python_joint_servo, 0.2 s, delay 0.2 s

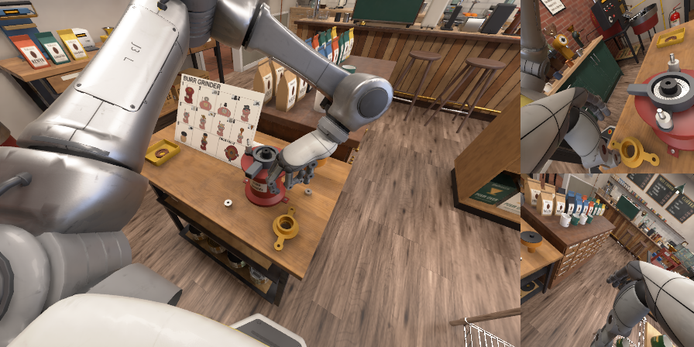R joints 16 106 31 109 -75 94 -150, 406 -389 444, 0 0 -100, 100 0 0, 104, tips 9 -10 133, 25 112 135, 7 113 135, -11 113 131. L joints 114 40 -110 99 -49 96 19, 446 96 193, -1 0 -100, 69 -72 0, 66, tips 12 -9 134, 26 -92 135, 7 -92 135, -11 -44 71. Torso joints 646. Base. Head 25 45. Camera 127 32 546, 64 30 -71, 42 -91 0
right.servo_j([0.278, 1.859, 0.537, 1.894, -1.307, 1.636, -2.614])
right.gripper.move(0.104)
right.move_thumb(0.009, -0.010, 0.133)
right.move_index(0.025, 0.112, 0.135)
right.move_middle(0.007, 0.113, 0.135)
right.move_ring(-0.011, 0.113, 0.131)
left.servo_j([1.997, 0.694, -1.924, 1.733, -0.856, 1.670, 0.329])
left.gripper.move(0.066)
left.move_thumb(0.012, -0.009, 0.134)
left.move_index(0.026, -0.092, 0.135)
left.move_middle(0.007, -0.092, 0.135)
left.move_ring(-0.011, -0.044, 0.071)
torso.move(0.646)
base.move(0.000, 0.000, 0.000)
head.move(0.433, 0.791)

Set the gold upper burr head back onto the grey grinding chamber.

right.servo_j([0.278, 1.864, 0.536, 1.892, -1.304, 1.632, -2.614])
left.servo_j([1.931, 0.527, -1.930, 1.890, -1.223, 1.553, 0.095])
left.move_index(0.026, -0.093, 0.135)
left.move_middle(0.006, -0.091, 0.135)
left.move_ring(-0.011, -0.043, 0.071)
torso.move(0.645)
